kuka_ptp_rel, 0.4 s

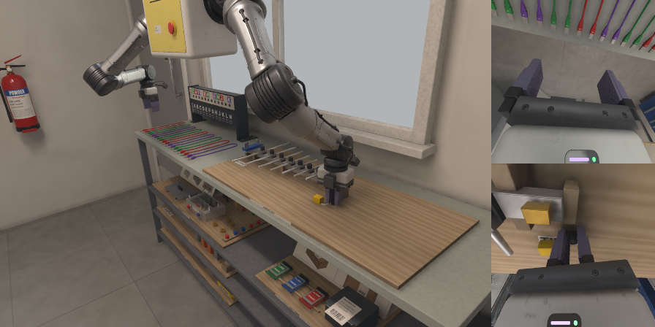R joints -38 48 -2 100 41 -57 -3, 170 -483 831, 0 0 -100, 24 -97 0, 17. L joints -51 17 54 118 48 -91 -33, 39 569 991, 0 0 -100, 0 -100 0, 94. Torso joints 557. Base. Camera -567 -1048 1337, 54 75 -38, 79 -61 -6

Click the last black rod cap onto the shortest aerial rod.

R: PTP_REL {A1 -2.14, A2 1.32, A3 2.96, A4 7.28, A5 -0.20, A6 -5.05, A7 3.59}
R: GRIP(0.0)
L: PTP_REL {A1 0.04, A2 0.03, A3 -0.02, A4 -0.06, A5 -0.02, A6 0.03, A7 -0.01}
